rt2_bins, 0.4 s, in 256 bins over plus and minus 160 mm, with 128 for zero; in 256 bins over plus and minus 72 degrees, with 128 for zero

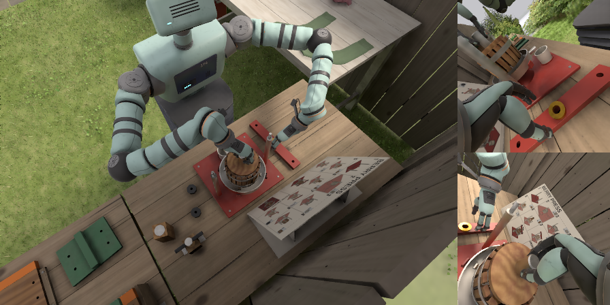R 515 -61 219, -2 1 -100, 87 50 -1, 18, tips 13 22 105, 19 54 105, 4 51 105. L 489 146 66, -12 -1 -99, -7 100 0, 58, tips 12 -4 105, 18 -75 105, 3 -75 105. Base. Camera 789 -261 966, -38 21 -90, 57 82 -5

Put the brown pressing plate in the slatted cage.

0 128 128 122 128 128 128 245 128 128 128 128 128 128 128 128 128 128 128 128 128 128 128 73 128 128 128 128 128 128 128 128 128 128 128 128
